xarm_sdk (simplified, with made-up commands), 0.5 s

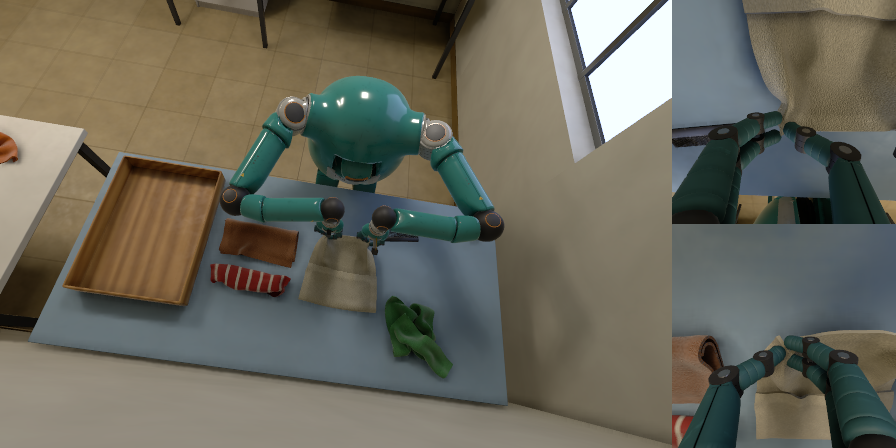R 362 -58 67, -5 2 -100, -1 100 2, 0, tips 0 -7 143, 12 8 145, -12 9 145. L 364 94 67, -5 1 -100, -1 -100 -1, 1, tips 0 8 142, 12 -10 145, -12 -10 145. Base. Camera 756 -87 1117, -38 5 -92, -12 99 10
right.set_servo_cartesian([361.7, -58.5, 67.4, 179.0, -3.0, -179.4])
right.set_gripper_position(0)
right.move_thumb(0.0, -6.7, 142.6)
right.move_index(11.5, 8.4, 144.9)
right.move_middle(-11.5, 8.7, 145.2)
left.set_servo_cartesian([363.9, 94.0, 66.8, -179.4, 2.7, -0.7])
left.set_gripper_position(4)
left.move_thumb(0.0, 7.8, 142.4)
left.move_index(11.5, -9.9, 145.3)
left.move_middle(-11.5, -10.0, 145.2)
base.move(0.0, 0.0, 0.0)

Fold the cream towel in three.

right.set_servo_cartesian([406.7, -58.7, 98.0, 179.2, -8.0, -179.4])
right.move_thumb(0.0, 6.9, 135.2)
right.move_index(11.5, -4.4, 139.0)
right.move_middle(-11.5, -4.2, 139.1)
left.set_servo_cartesian([408.4, 93.2, 98.8, -181.5, 8.1, -0.4])
left.set_gripper_position(0)
left.move_thumb(0.0, -5.4, 135.8)
left.move_index(11.5, 2.5, 139.5)
left.move_middle(-11.5, 2.5, 139.9)
